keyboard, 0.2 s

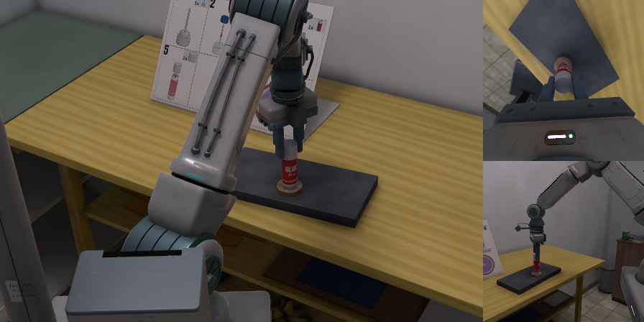R 54 865 1284, 1 100 1, 87 -1 49, 33. Base. Camera 993, -3 57 82, 100 5 0

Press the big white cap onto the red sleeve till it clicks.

> x10
